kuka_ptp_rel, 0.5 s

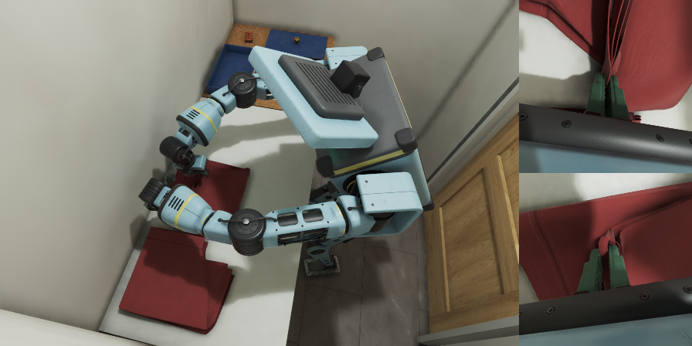R joints 119 -1 -101 48 -78 99 -28, 571 -45 31, -28 -17 -95, -94 26 23, 11. L joints 118 12 -98 47 106 -93 -71, 617 129 32, -26 -7 -96, -94 27 23, 5. Torso joints 358. Base. Camera 394 599 1059, -3 -52 -85, -100 5 0

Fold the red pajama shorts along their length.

R: PTP_REL {A1 -0.01, A2 -0.05, A3 0.02, A4 -0.28, A5 -0.01, A6 0.07, A7 -0.31}
R: GRIP(26.3)
L: PTP_REL {A1 -0.12, A2 -0.56, A3 0.07, A4 -1.12, A5 -0.05, A6 -0.13, A7 -0.50}
L: GRIP(19.6)
